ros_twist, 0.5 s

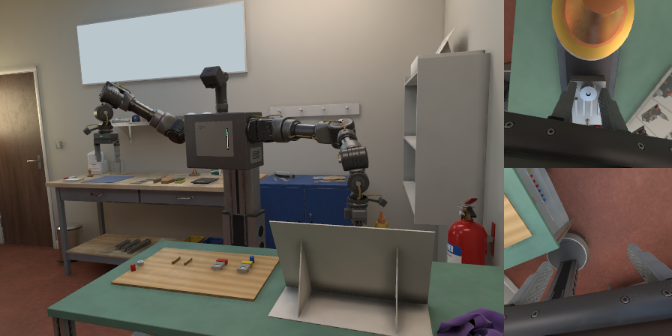R 454 -365 390, 0 0 -100, 0 -100 0, 110. L 364 731 118, 0 0 -100, 95 30 0, 34. Base. Camera 1630 1007 557, -87 -47 -14, -47 88 -4

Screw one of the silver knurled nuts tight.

right_twist: {linear: {x: 0.000, y: 0.000, z: 0.000}, angular: {x: 0.00, y: 0.00, z: 0.00}}
right_gripper: {position: 0.110}
left_twist: {linear: {x: 0.000, y: -0.002, z: -0.001}, angular: {x: 0.01, y: 0.00, z: 2.19}}
left_gripper: {position: 0.034}
cmd_vel: {linear: {x: 0.000, y: 0.000}, angular: {z: 0.000}}
